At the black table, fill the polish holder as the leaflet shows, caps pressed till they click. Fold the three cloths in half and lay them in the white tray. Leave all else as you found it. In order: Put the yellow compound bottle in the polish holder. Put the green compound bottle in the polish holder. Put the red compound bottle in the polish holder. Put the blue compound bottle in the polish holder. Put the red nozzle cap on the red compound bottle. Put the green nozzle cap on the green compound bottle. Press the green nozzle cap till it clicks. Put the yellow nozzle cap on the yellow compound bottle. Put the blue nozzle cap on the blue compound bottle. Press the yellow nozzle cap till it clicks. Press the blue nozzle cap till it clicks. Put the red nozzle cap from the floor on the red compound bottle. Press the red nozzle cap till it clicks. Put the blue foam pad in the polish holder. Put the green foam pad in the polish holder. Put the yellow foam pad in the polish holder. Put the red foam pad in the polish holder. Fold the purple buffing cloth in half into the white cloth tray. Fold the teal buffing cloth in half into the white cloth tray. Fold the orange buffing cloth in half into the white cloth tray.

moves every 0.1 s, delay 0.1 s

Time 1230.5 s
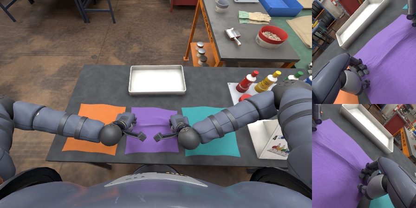C560 R521659308500600500492500600016t515531624i523562624m506563625r490540565l479540557e596581304 L470659310500600500484500401014t515466623i524438624m506437624r490460565l479461558e390582292 E500560

Rt500494501 Lt500507502m500496502r500500501
R501502500t500498501i500508501l500499502 Lt500508502
R501501500t500507499i500499501m500498500r500500499 L499501500t500504501i500493500
Rt501515496i500493499m500494498r500500497l501500499 Lt500497499i500501500m500501500r500500499
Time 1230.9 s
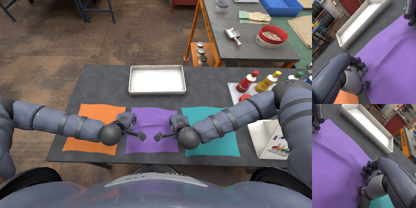C560 R521659308500600500492500600025t515529624i523573625m506565625r490540566l478539559e596581304 L470659310500600501484500401020t515468624i523429625m506436625r490460566l479461559e390581292 E500560

Rt502524491i499486497m500489495l501500497 L499501500t501492498i500506500m500503499r500500497l500500497
R500500500t502519493i499488497m500491496r500500497 Lt501487496i500510499m500506498l501500497
Rt500506498i499495499m500497499r500500497l501500498 Lt502485495i500510498m500507497r500500497
Rt499497502i500501501m500500501r500500497l501501498 Lt499510502i501504500m500497501r500500502l500500502
